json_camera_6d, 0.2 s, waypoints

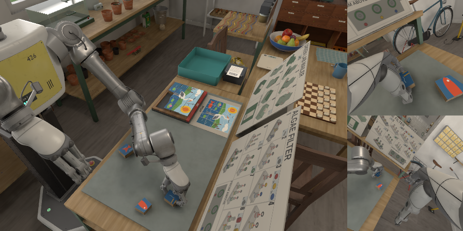R -276 122 572, -1 71 71, 89 33 -32, 104, tips 9 -10 133, 25 112 135, 7 113 135, -11 113 131. L -6 315 830, -19 83 53, -76 -46 45, 28, tips 14 -19 126, 16 -80 124, 7 -47 77, -11 -43 69. Base. Camera 835, 1 -71 -70
{"right": {"position": [-0.276, 0.122, 0.572], "rotation": [0.457, -0.624, 0.634, 0.889, 0.329, -0.318], "gripper": 0.104, "thumb": [0.009, -0.010, 0.133], "index": [0.025, 0.112, 0.135], "middle": [0.007, 0.113, 0.135], "ring": [-0.011, 0.113, 0.131]}, "left": {"position": [-0.006, 0.315, 0.830], "rotation": [-0.618, 0.320, -0.718, -0.763, -0.462, 0.452], "gripper": 0.028, "thumb": [0.014, -0.019, 0.126], "index": [0.016, -0.080, 0.124], "middle": [0.007, -0.047, 0.077], "ring": [-0.011, -0.043, 0.069]}, "base": [0.000, 0.000, 0.000]}

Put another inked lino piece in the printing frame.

{"right": {"position": [-0.276, 0.122, 0.572], "rotation": [0.457, -0.624, 0.634, 0.889, 0.329, -0.318], "gripper": 0.104, "thumb": [0.009, -0.010, 0.133], "index": [0.025, 0.112, 0.135], "middle": [0.007, 0.113, 0.135], "ring": [-0.011, 0.113, 0.131]}, "left": {"position": [-0.006, 0.315, 0.831], "rotation": [-0.618, 0.319, -0.718, -0.763, -0.462, 0.452], "gripper": 0.013, "thumb": [0.015, -0.032, 0.120], "index": [0.019, -0.068, 0.120], "middle": [0.007, -0.047, 0.074], "ring": [-0.011, -0.043, 0.066]}, "base": [0.000, 0.000, 0.000]}
